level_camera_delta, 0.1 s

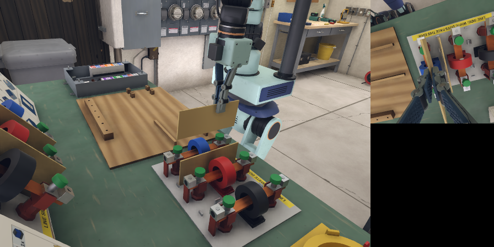R 109 285 628, -4 100 -1, 52 1 -85, 3. Base. Camera 491, 3 48 87, 100 -5 0

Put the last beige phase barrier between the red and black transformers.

R529497442498500501497 B500500500
